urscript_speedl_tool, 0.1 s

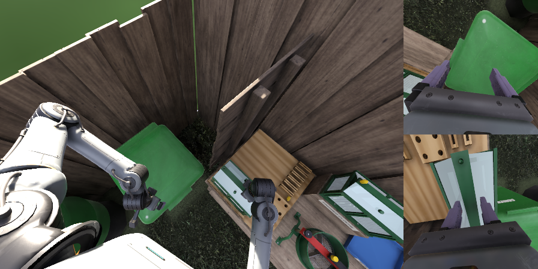R 224 806 44, 0 100 0, -73 0 -68, 44. L -226 785 8, 0 100 0, -88 0 48, 94. Base. Camera 1020, 0 92 40, 100 0 0

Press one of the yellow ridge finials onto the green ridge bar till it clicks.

speedl(in_tool([0.002, -0.002, -0.020, 0.00, 0.00, 0.00]), a=5) # right
rq_move(136) # right
speedl(in_tool([0.000, 0.000, 0.000, 0.00, 0.00, 0.00]), a=5) # left
rq_move(0) # left
set_base([0.000, 0.000, 0.00])
